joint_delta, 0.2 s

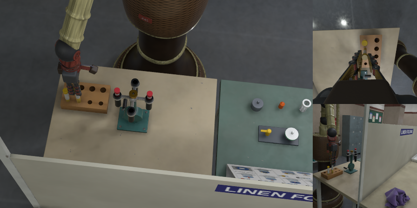R joints 8 29 38 82 0 30 60, 612 -83 153, 1 0 -100, -93 -37 -1, 19. Torso joints 411. Camera 1308 532 1908, -40 -16 -90, -45 89 4

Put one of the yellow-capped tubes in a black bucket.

R499459485519500540502493
